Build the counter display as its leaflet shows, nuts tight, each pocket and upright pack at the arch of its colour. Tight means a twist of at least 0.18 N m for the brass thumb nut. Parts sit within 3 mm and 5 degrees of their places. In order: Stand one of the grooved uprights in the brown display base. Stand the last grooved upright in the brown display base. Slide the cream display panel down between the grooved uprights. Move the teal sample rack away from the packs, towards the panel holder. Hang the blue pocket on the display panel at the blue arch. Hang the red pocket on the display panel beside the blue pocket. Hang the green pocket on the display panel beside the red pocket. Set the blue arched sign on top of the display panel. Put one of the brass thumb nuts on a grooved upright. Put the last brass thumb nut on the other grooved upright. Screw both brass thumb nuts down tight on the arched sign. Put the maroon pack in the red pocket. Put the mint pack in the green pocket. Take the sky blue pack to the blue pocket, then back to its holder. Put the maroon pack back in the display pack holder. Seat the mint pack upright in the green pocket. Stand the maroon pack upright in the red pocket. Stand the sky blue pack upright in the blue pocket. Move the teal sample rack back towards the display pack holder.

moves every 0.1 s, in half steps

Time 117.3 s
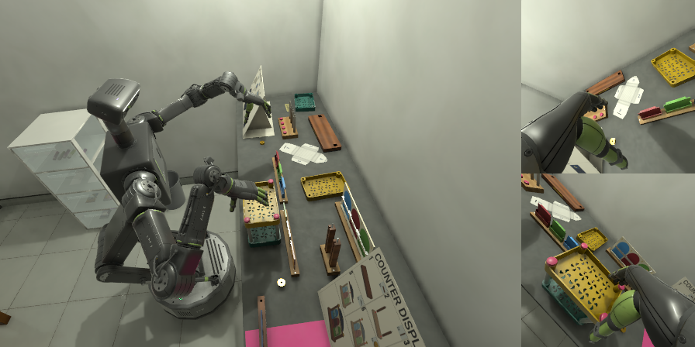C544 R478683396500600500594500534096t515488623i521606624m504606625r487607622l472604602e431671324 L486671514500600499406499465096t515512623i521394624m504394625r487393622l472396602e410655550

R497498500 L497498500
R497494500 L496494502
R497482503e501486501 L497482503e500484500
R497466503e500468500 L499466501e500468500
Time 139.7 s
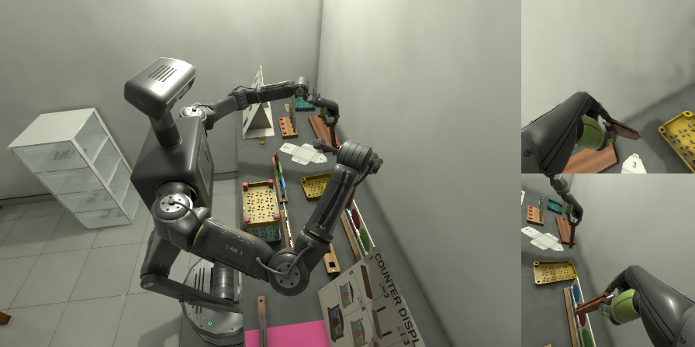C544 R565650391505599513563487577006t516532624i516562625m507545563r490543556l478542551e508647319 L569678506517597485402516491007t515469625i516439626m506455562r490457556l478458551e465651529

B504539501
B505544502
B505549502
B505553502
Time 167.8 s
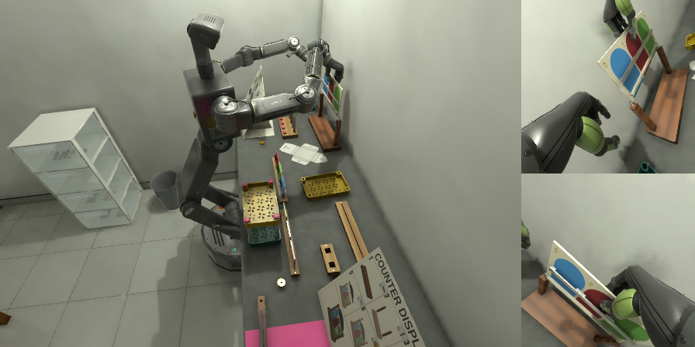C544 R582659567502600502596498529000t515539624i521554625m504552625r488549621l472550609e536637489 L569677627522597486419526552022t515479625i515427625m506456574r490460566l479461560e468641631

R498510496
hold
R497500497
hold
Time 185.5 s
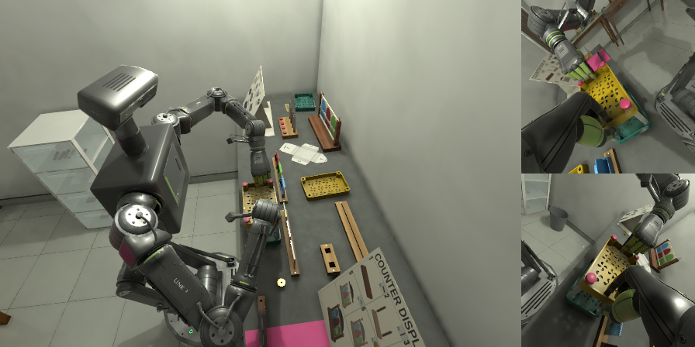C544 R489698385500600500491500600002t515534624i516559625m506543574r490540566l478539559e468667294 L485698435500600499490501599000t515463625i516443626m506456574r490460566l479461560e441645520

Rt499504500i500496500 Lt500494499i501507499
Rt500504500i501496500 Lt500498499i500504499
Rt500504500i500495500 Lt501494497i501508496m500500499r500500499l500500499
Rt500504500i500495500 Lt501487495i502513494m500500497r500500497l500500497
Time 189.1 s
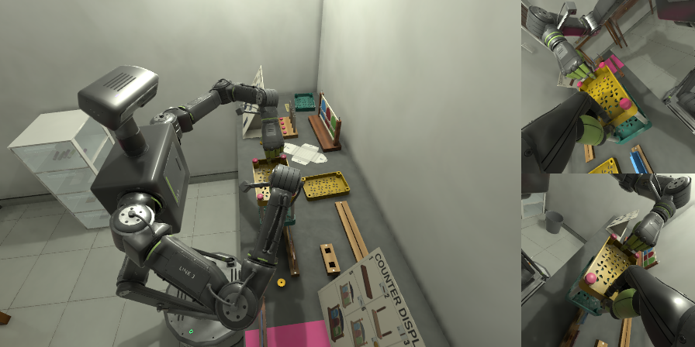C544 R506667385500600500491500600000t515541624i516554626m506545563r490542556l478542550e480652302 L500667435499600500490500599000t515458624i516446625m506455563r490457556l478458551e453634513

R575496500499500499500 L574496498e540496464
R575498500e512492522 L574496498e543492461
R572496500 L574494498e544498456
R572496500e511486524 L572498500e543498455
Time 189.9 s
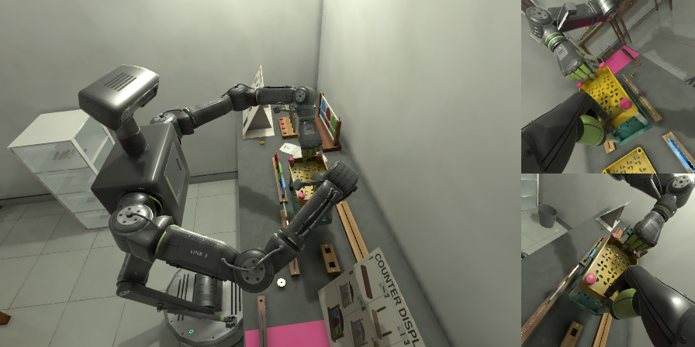C544 R539670385500600499491501600000t515540624i517553626m506545563r490542556l478542550e489646319 L533669435499600500490500599000t515459624i516446625m506455563r490457556l478458551e470634495

R547534500e512494539 L548534499e529514455
R538540500e508500535 L537538499
R527542501 L527542498
R514546500 L516546498
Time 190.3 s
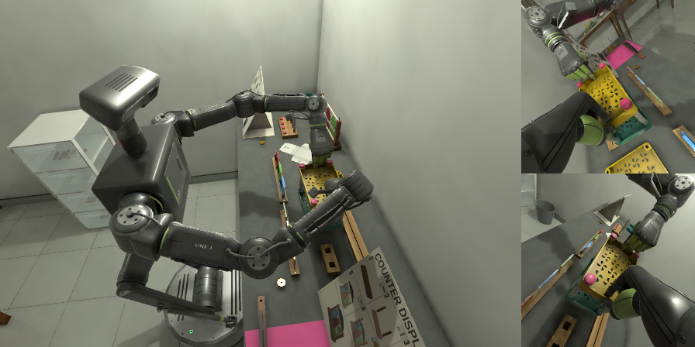C544 R548679385500600499491501600000t515540624i517553626m506545563r490542556l478542550e490647326 L542679436498600500490500599000t515459624i516446625m506455563r490457556l478458551e475637487

R506548500 L507548498
R500548500 L500546497
R497548500 L497544497
R494540500 L496540499
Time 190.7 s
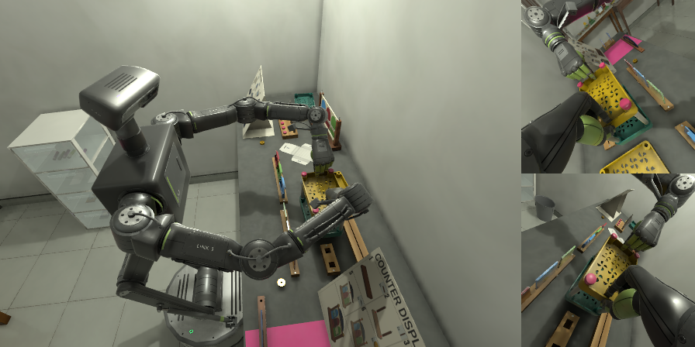C544 R549690385500600499491501600000t515540624i517552625m506545563r490542556l478542550e489652327 L544690435499600500490500599000t515459624i516446625m506455563r490457556l478458551e475643485

R496532502 L496532499
R497522500 L497524500
R497516500 L497516500
R497510500 L496510499
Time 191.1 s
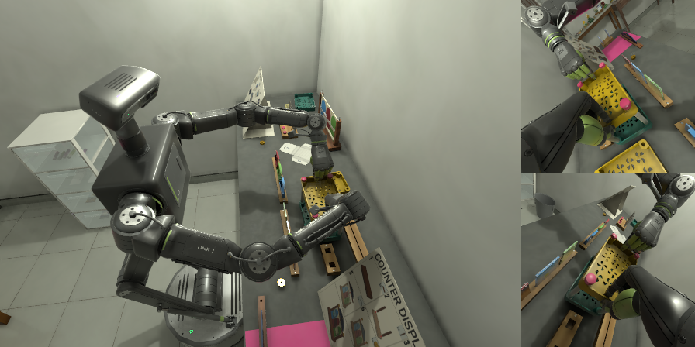C544 R549696385500600499491501600000t515540624i517552625m506545563r490542556l478542550e489656327 L544697436499600500490500599000t515459624i516446625m506455563r490457556l478458551e475646485

R494508500 L496506499
R494504500 L497502497
L499500499
R497498500
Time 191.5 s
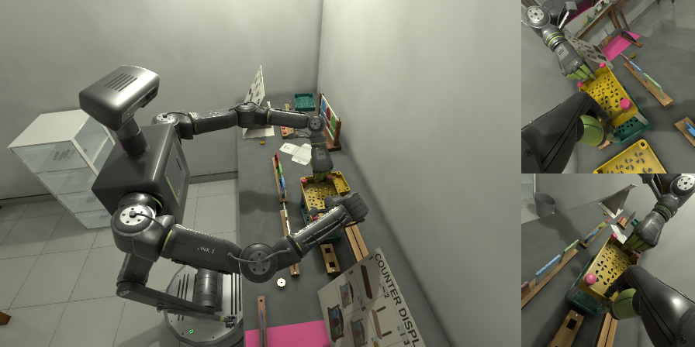C544 R549698385500600499491501600000t515540624i517552625m506545563r490542556l478542550e488656327 L544698435499600500490500599000t515459624i516446625m506455563r490457556l478458551e475647485

L496498499
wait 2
Rt501513495i502489495r500501500 Lt501488496i502512496
Rt500504499i500496499r500501500 Lt500496499i501504499
Rt500499500i500501500r500499500 Lt500501500i500499500
Rt500497500i500503500r500499500 Lt500503500i500497500
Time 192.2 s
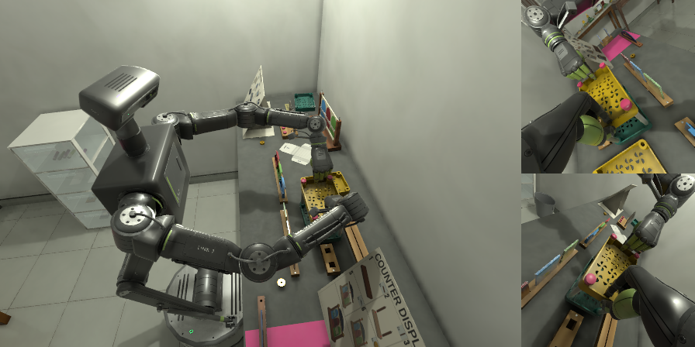C544 R549698385500600499491501600000t515539624i516553626m506545563r490543556l478542550e488656327 L544698435499600500490500599000t515461624i517446626m506455563r490457556l478458551e475647485

Rt500495500i499505500 Lt500504499i499495499
Rt500487500i498515500m500498504r500499504l500498503 Lt500511500i498488500m500501505r500502504l501502503
Rt500490500i499512500m500499504l500499503 Lm500501504l500501503
Ri499508500m500500506r500499507l501498506 Lm500501508r500502507l501502505
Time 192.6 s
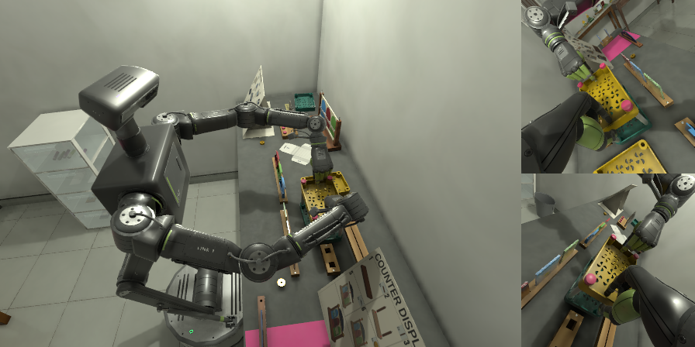C544 R549698385500600499491501600011t515528625i515565626m506544565r490541559l478541553e488656327 L544698435499600500490500599009t515470624i515436625m506456566r490459559l478459553e475647485

Rt500499500m500500503r500499505l501499503 Li500498500m500500504r500500504l500501503
Rm500498505r500500504l501498503 Lm500499504r500500502l500500502
Rm500498504r500500502l501499503 Lm500500502r500500502l500500502
R496496499m500499504r500500502 L497494500m500500502r500500502
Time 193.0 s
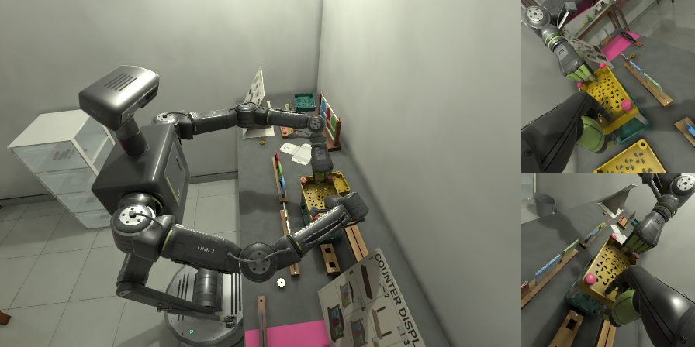C544 R549698385500600499491501600013t515527625i515567626m507542571r490540564l479539557e488656327 L544698435499600500490500599013t515473624i515434625m506456571r490459562l478460556e475647485

R496490499l500500502 L497488500m500500502e504488496
R497480500m500501502 L497474500m500500502r500500502l501500502
R497468500l500500501 L497460500m500500502
R497454500 L494450500499498499500
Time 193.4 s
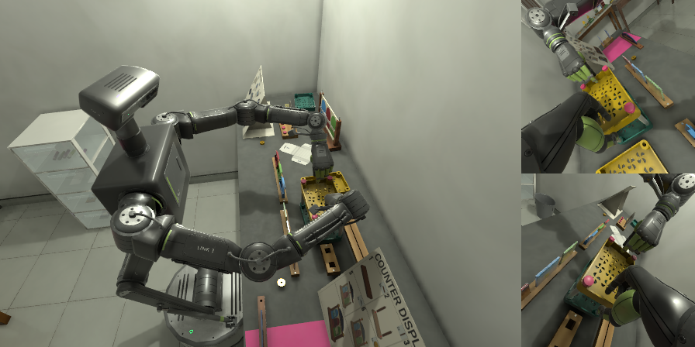C544 R549695385500600499491501600013t515527625i515567626m507543573r490540566l479539559e489655327 L544694435499600500490500599013t515473624i515434625m506456573r490459565l479460559e475644485

R499442499 L494446503499494499500t500506500i500494500r500501501l500501501
R496432499 L496456507497488500500t500518500i500482500
R497430500e509458505 L499468513494478500500t500529500i499471500
R497444500 L499482516494470500500t500525500i500476500
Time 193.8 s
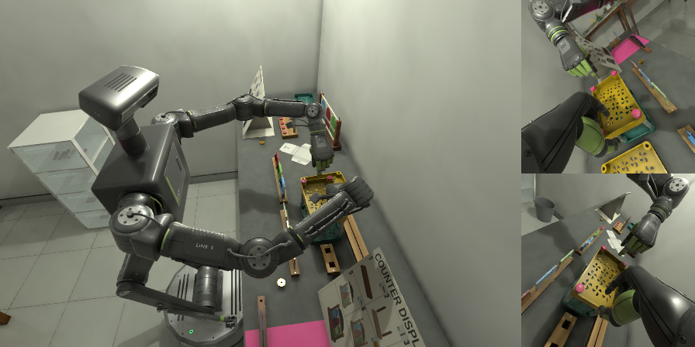C544 R549681385501600499491501600013t515527625i515567626m507543574r490540566l479539559e490648327 L544684437500600498480502598036t515488625i515417626m506456574r490460566l478461560e473641490

R497462500 L499494518494466500500t500518500i500484500
R496482499 L499500518493464499500
L499498518493464499500e474498536
L499496518493464499500
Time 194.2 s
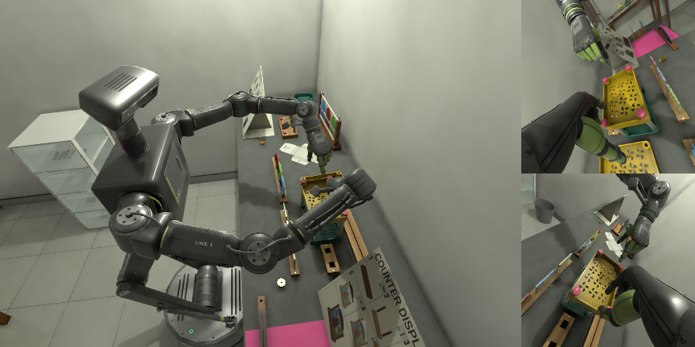C544 R549676385500600499491501600013t515527625i515567626m507543574r490540566l479539559e491645327 L544684441501600493455507589062t515506625i515401626m506456574r490460566l478461560e467641498

R497498500 L498496520493464499500
L496500518492464500500
L499498518493464499500
L499498518493464499500
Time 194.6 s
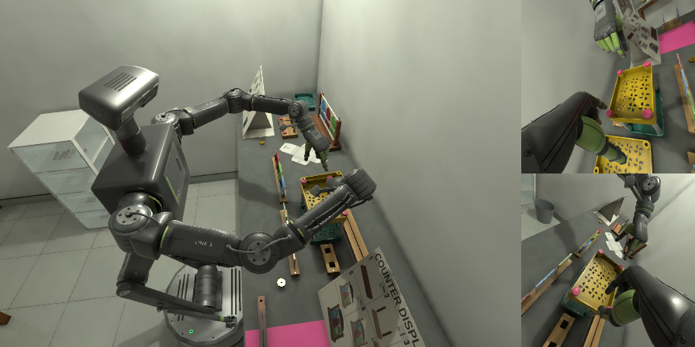C544 R549676385500600499491501600013t515527625i515567626m507543574r490540566l479539559e491645327 L544684445504599488432512573062t515506625i515401626m506456574r490460566l478461560e461641505

L499498518493464499500
L499498518493462499500
L499498518493462499500e485484516
Re503500508 L498498517493464499500e483486515
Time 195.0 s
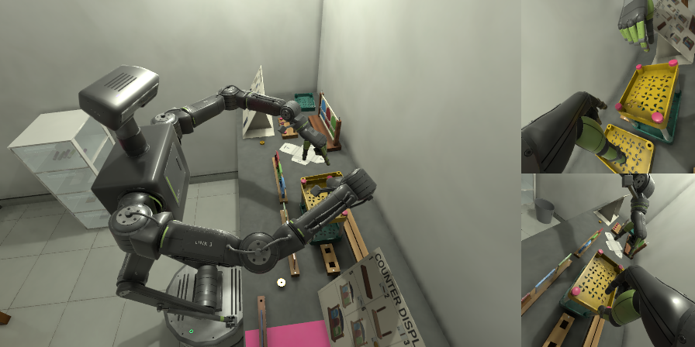C544 R549676385500600499491501600013t515527625i515567626m507543574r490540566l479539559e491645327 L545684450509598484415516550062t515506625i515401626m506456574r490460566l478461560e456638510

L498496517493464499500
L499496518492462500500
L499500518492462500500
L498498517493462499500
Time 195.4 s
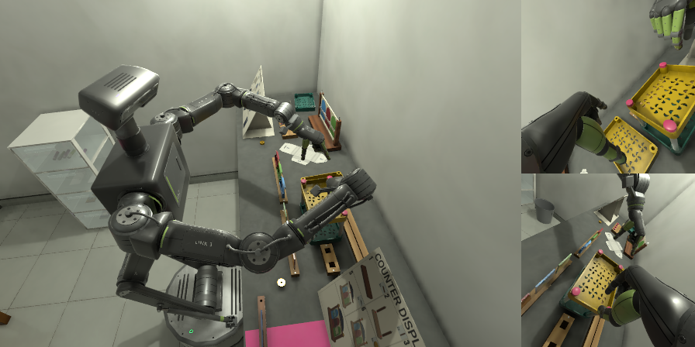C544 R549676385500600499491501600013t515527625i515567626m507543574r490540566l479539559e491645328 L545684454514597482405519524062t515506625i515401626m506456574r490460566l478461560e453638513

L498498517493464499500
L499496516493466499500
L499498516494468500500
L499498510496476499500
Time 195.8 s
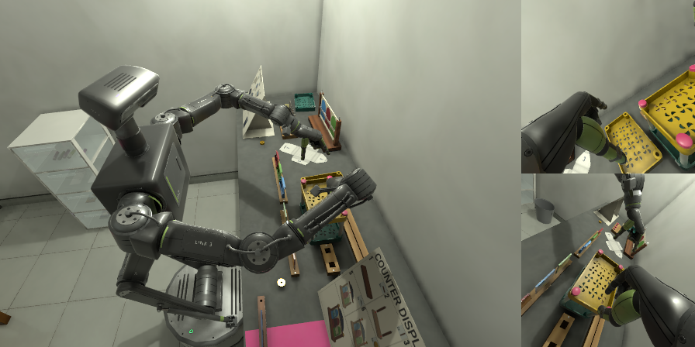C544 R549676385500600499491501600013t515527625i515567626m507543574r490540566l479539559e491645328 L545683458520596481402520498062t515506625i515401626m506456574r490460566l478461560e452639514

L497498506497484500500
hold
L499496499500498500500
hold
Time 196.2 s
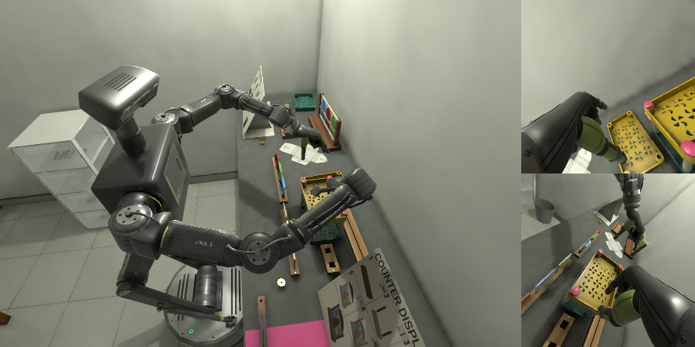C544 R549676385500600499491501600013t515527625i515567626m507543574r490540566l479539559e491645328 L545683459521596482402520491062t515506625i515401626m506456574r490460566l478461560e452640514

hold
hold
B494496500
B482490501
B470482501
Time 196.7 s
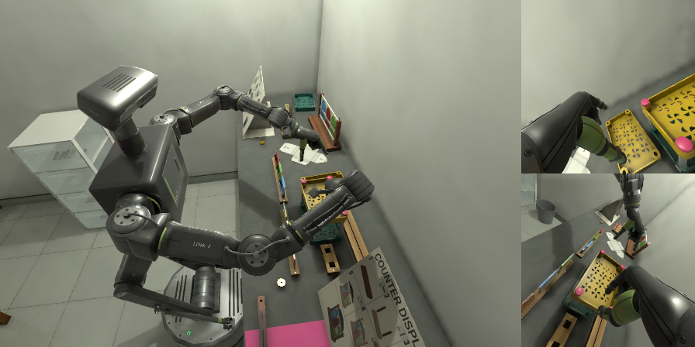C544 R546677383500600498491502600013t515527625i515567626m507543574r490540566l479539559e488645325 L542685457520596481402519490062t515506625i515401626m506456574r490460566l478461560e448640512

B460476501
B453472501
B449470502
B448469502
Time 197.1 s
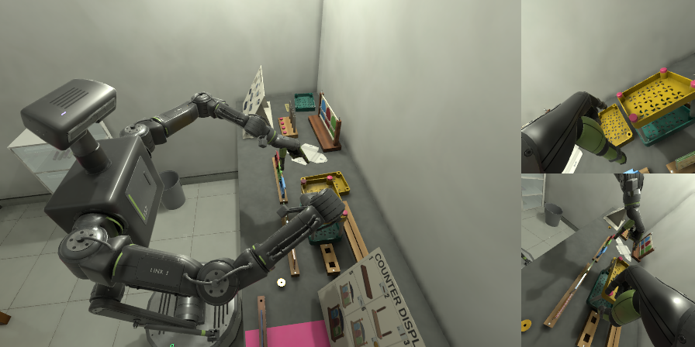C544 R524676368501600499491501600013t515527625i515567626m507543574r490540566l479539559e469646312 L520683442521596482402520490062t515506625i515401626m506456574r490460566l478461560e429639499

B451470502
B458474502
B465479501
B475486501
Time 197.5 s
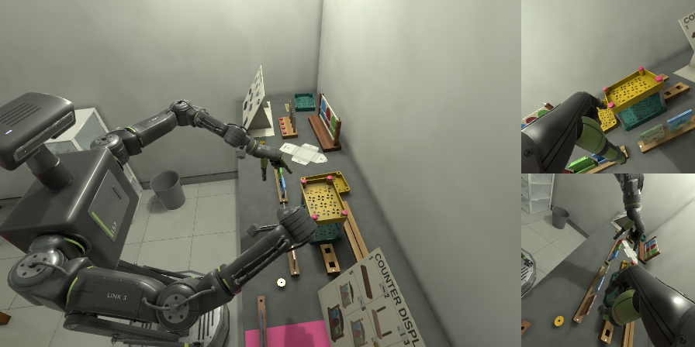C544 R508676356501600499490501600013t515527625i515567626m507543574r490540566l479539559e452645300 L503683430521596482403520490062t515506625i515401626m506456574r490460566l478461560e411640486

B487493501
hold
hold
hold
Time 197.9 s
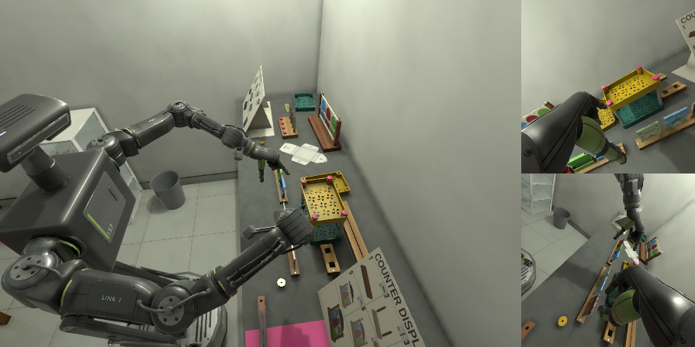C544 R507677357500600499490501600013t515527625i515567626m507543574r490540566l479539559e449645299 L503684430521596482402519489062t515506625i515401626m506456574r490460566l478461560e408640484

hold
hold
hold
hold
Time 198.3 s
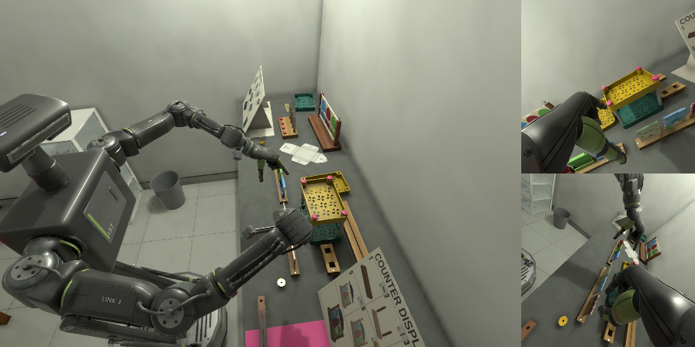C544 R506676356501600499490501600013t515527625i515567626m507543574r490540566l479539559e449645298 L501683430521596482403520490062t515506625i515401626m506456574r490460566l478461560e407640484

hold
hold
hold
L497500500499496499500
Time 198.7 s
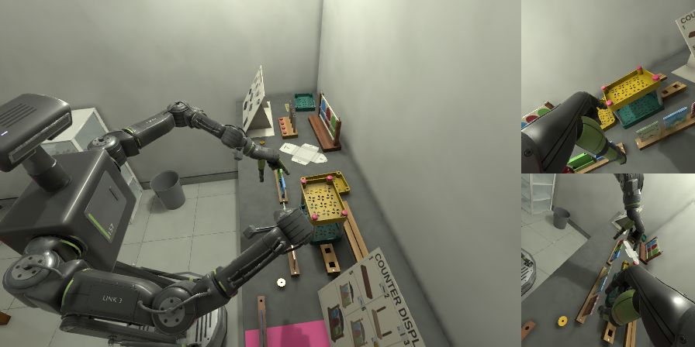C544 R506676356500600499490501600013t515527625i515567626m507543574r490540566l479539559e449645298 L502684430521596482403520489062t515506625i515401626m506456574r490460566l478461560e407640484

L496502504499488499500
L497510509497480500500
L500516511494472500500
L500520514493468499500
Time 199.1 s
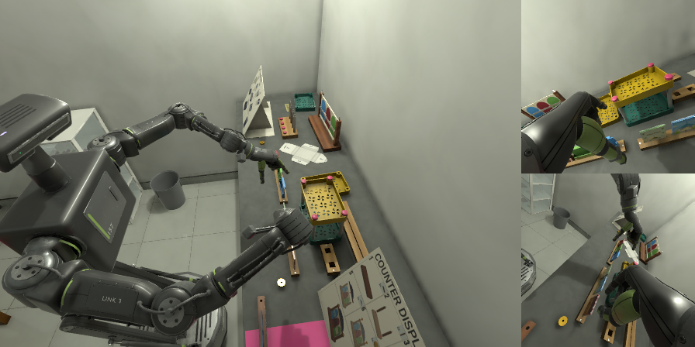C544 R506676356500600499490501600013t515527625i515567626m507543574r490540566l479539559e449645298 L502687432525595482406519472062t515506625i515401626m506456574r490460566l478461560e408642484

L499522516493466499500
L499522516493464499500
L499520513493466499500
L499520513493466499500
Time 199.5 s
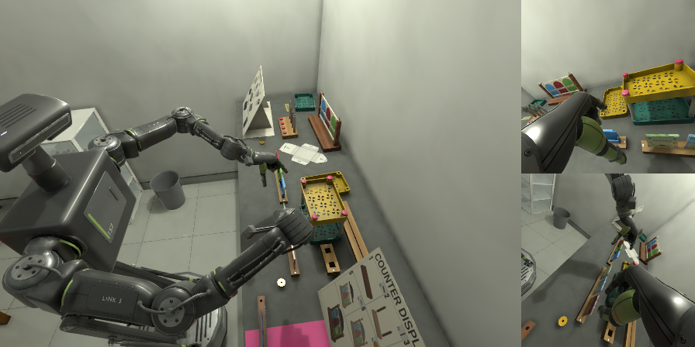C544 R506676356500600499490501600013t515527625i515567626m507543574r490540566l479539559e449645298 L502692436530594484417518448062t515506625i515401626m506456574r490460566l478461560e409646482

R497498497 L499522516493464499500e518510484
L499522516494464500500e517514483
L499520516494466500500e518514481
L499522516493466499500
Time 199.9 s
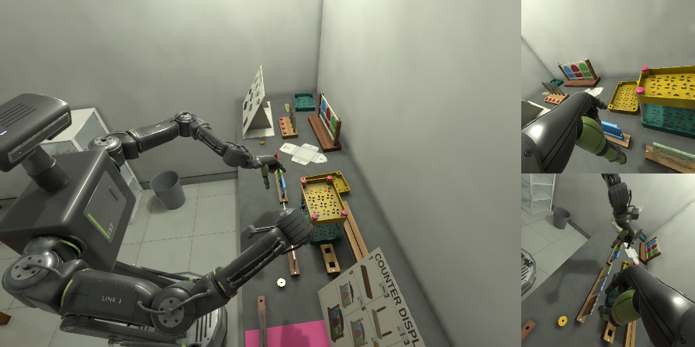C544 R506676356501600499490501600013t515527625i515567626m507543574r490540566l479539559e449645298 L503697440534593488433514427062t515506625i515401626m506456574r490460566l478461560e412649479

L499524516493464499500
L500520514493464499500
L500520514494466500500
L500522514494466500500
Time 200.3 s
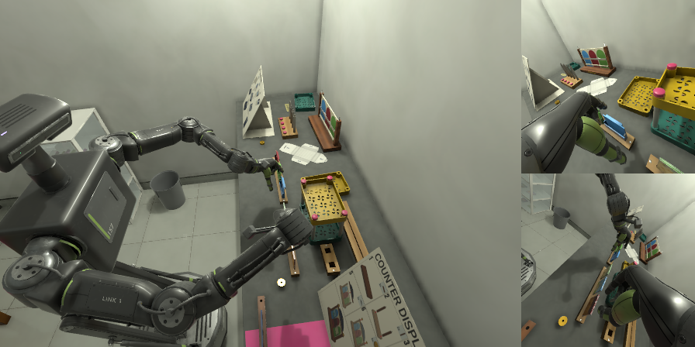C544 R506676356500600499490501600013t515527625i515567626m507543574r490540566l479539559e449645298 L503703444537593493456510411062t515506625i515401626m506456574r490460566l478461560e416653475

L499520516493466499500
L498520514493466499500
L500522514493464499500
L500522514494466500500e522508471
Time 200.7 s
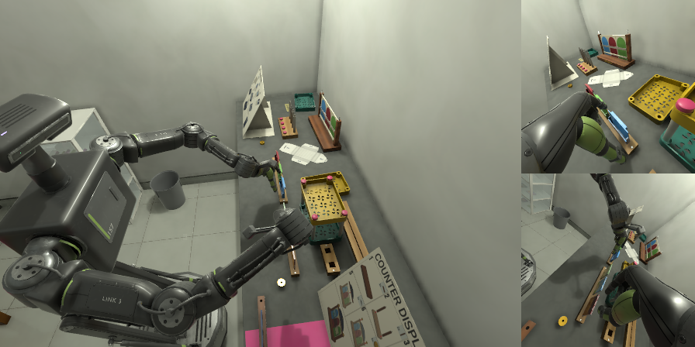C544 R506676356501600499490501600013t515527625i515567626m507543574r490540566l479539559e449645298 L504708447539592497481505402062t515506625i515401626m506456574r490460566l478461560e419657470

L500522514494466500500
L500518514493468499500
L499518513493470499500
L499512510496478499500
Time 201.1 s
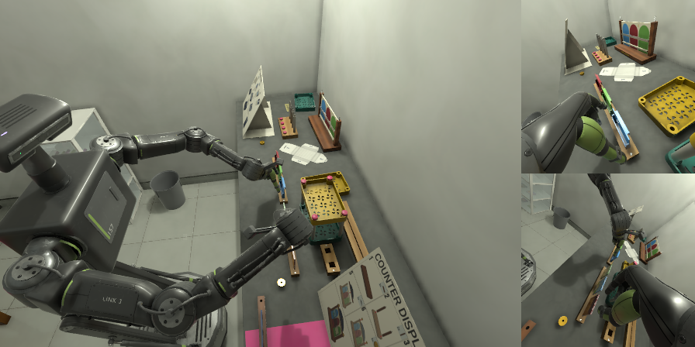C544 R506676356500600499490501600013t515527625i515567626m507543574r490540566l479539559e449645298 L504713451539592502505501400062t515506625i515401626m506456574r490460566l478461560e422659465

L497506506497486500500
L499502501500492500500
hold
L497498500500500500500
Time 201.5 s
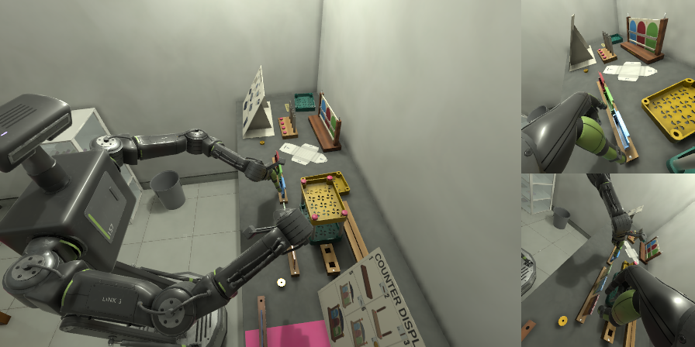C544 R506676356500600499490501600013t515527625i515567626m507543574r490540566l479539559e449645298 L504713452539592504510500400062t515506625i515401626m506456574r490460566l478461560e423660463

hold
L499498499
L501510499
L506524500
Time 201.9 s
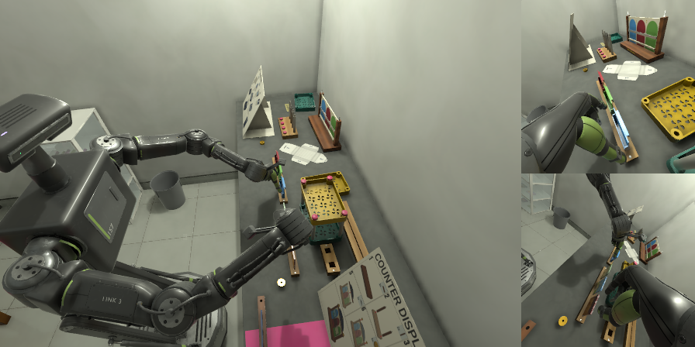C544 R506676356500600499490501600013t515527625i515567626m507543574r490540566l479539559e449645298 L505715452539592504509500400062t515506625i515401626m506456574r490460566l478461560e423660462

L508532500
L508532500501502499500
L506526500
L506518500
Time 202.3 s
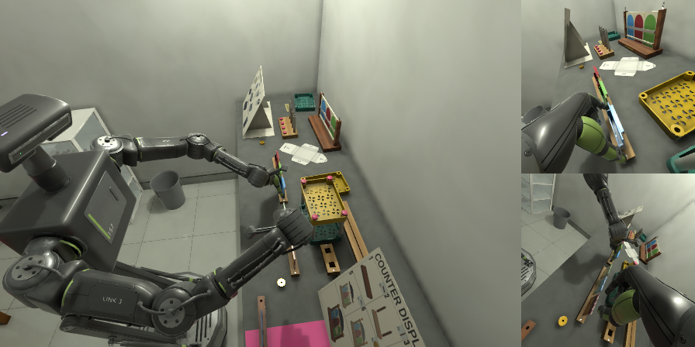C544 R506676356500600499490501600013t515527625i515567626m507543574r490540566l479539559e449645298 L507722452539592504508500400062t515506625i515401626m506456574r490460566l478461560e423664459

L506514500
L504514501
L503508500
L500502500t500496500i500497499
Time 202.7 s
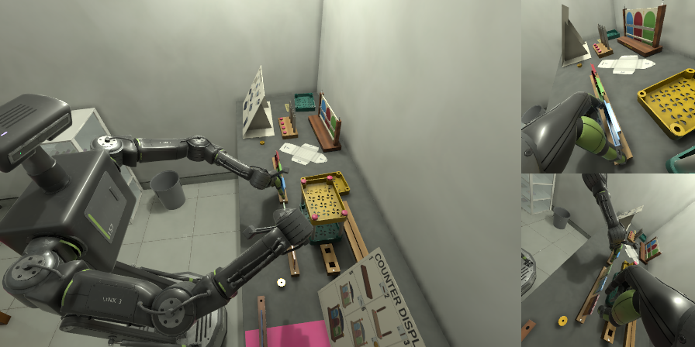C544 R506676356500600499490501600013t515527625i515567626m507543574r490540566l479539559e449645298 L508725452540592504508500400062t515506625i515401626m506456574r490460566l478461560e424665457

L499500501t500490499
L497500503
L497498506t500491499
Lt500501500i500501500
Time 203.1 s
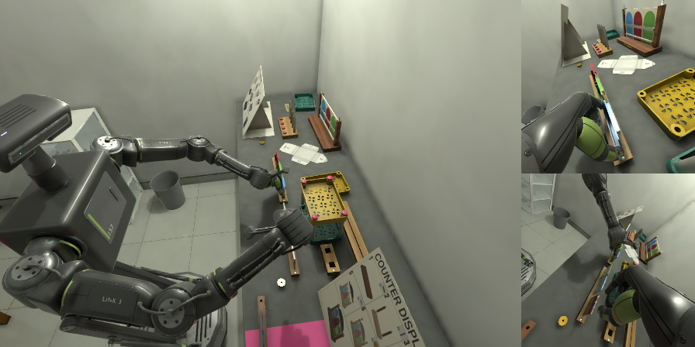C544 R506676356500600499490501600013t515527625i515567626m507543574r490540566l479539559e449645298 L508725453540592504508500400053t515497624i515401626m506456574r490460566l478461560e424665458

Lt500497501i500505501m500500498r500500498l501499498
Lt500495502i500507502m500500497r500500497
Lt501490501m500500497l501499497
Lm500500497r500500497l501500497
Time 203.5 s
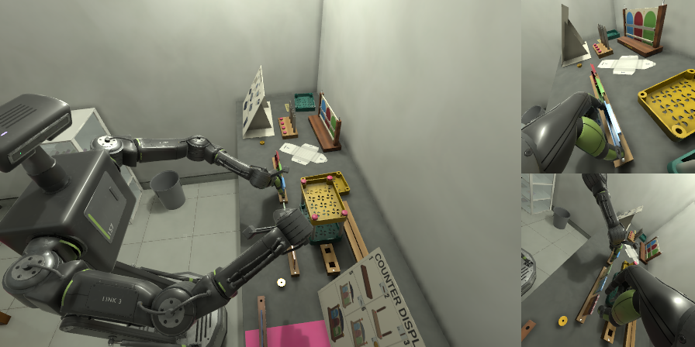C544 R506676356500600499490501600013t515527625i515567626m507543574r490540566l479539559e449645298 L508725453540592504508500400053t515498625i515404627m506456571r490460563l479460557e424665458

Lm500500497r500500497
Lm500500497l500500498
Li500506501m500500497r500500497l500500498
hold
L497498503m500500497r500499497l500499498
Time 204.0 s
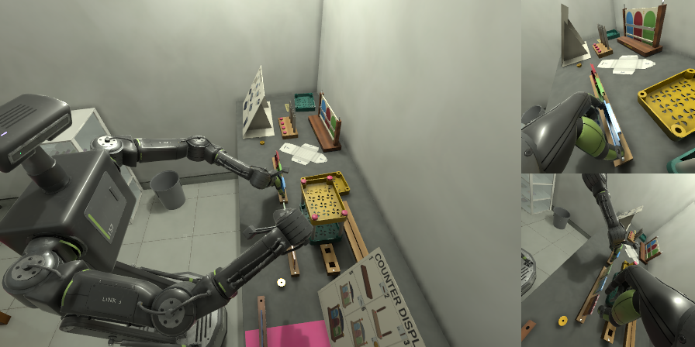C544 R506676356500600499490501600013t515527625i515567626m507543574r490540566l479539559e449645298 L508725453540592504508500400052t515498625i515404626m506456567r490460559l479460554e424665458

L497496503
Lt500492501i500504501m500500497r500499498l500499498
hold
hold
Lm500499499r500499499l500499499
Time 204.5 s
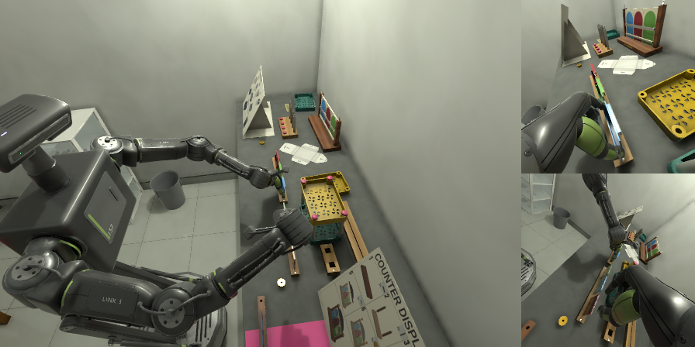C544 R506676356500600499490501600013t515527625i515567626m507543574r490540566l479539559e449645298 L508725453540592504508500400053t515498625i515404627m507456563r490459557l478459552e424665458

L497496500
L497492500
L497484500r499499499
L497474500e504484504
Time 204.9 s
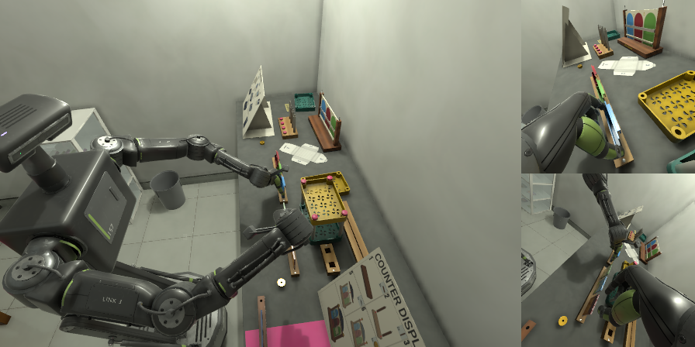C544 R506676356500600499490501600013t515527625i515567626m507543574r490540566l479539559e449645298 L508723453540592504508500400052t515497625i515404627m506455563r490458556l478458551e424665458

L494464500r500499499
L493454502t500495500i501505501
L490444502t499498500i500501500r500499500
L487428502t500499500i500502500
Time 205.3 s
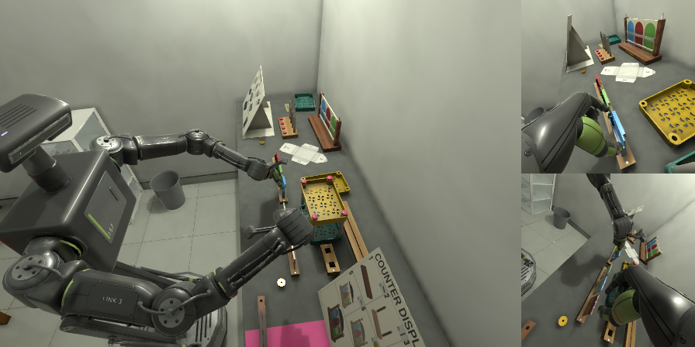C544 R506676356500600499490501600013t515527625i515567626m507543574r490540566l479539559e449646298 L507713454540592504509500400044t515491626i515409628m506455563r490457556l478458551e423660462

L487414507499500501500t500502499i500494498m500501512r500502510l501503509
L490406513497498500500t500502499i500503498r500503510e500456520
L493434510l501502507
L497476503t500500499i500507499
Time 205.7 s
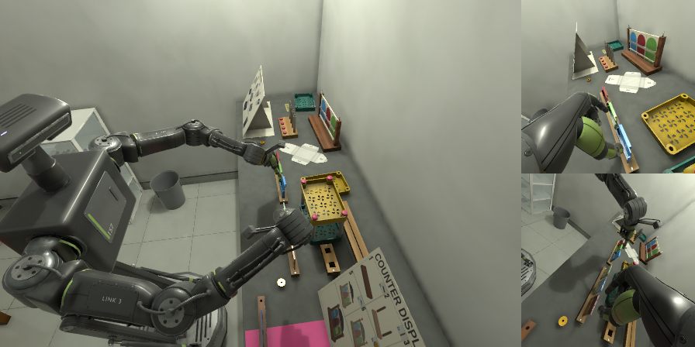C544 R506676356501600499490501600013t515527625i515567626m507543574r490540566l479539559e449645298 L505697456540592503509499400043t515493625i515412626m506456574r490460566l479461560e423652467

Lt500495500i500499500m499500500
L499498499t499500500i500499500
L497498500500504500500t500489500i500511500
L497498500501508501500t500490500i500510500
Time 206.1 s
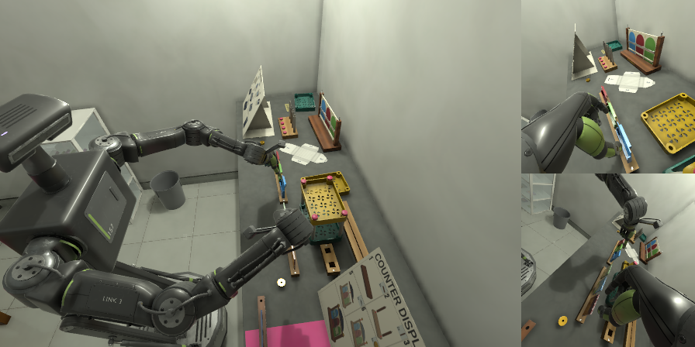C544 R506676356500600499490501600013t515527625i515567626m507543574r490540566l479539559e449645298 L506697456539592502507499400035t515487625i515418626m506456574r490460566l479461560e422652467

L499500499503516503500i500510500m501500500
L501502499503524506500t500491500i500512500
L503504500504530507500t500502500i500503500
L506506500504536507500t500496499i500506499m500500499r500500499l500500499
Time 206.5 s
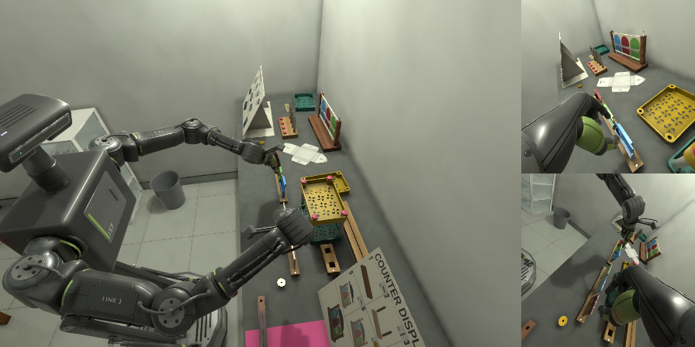C544 R506676356500600499490501600013t515527625i515567626m507543574r490540566l479539559e449645298 L506699456535594498488502401023t515480625i515427626m507456574r490460566l479461560e420652469

L506506500504538507500t500497500i500505500m499500500r500500501l500499500
L503504500504536507500t500496500l500499500
L503504500504536507500t500497500m500500501r500500501l500500501
L504504498504536507500t500497500i500504499e490490513
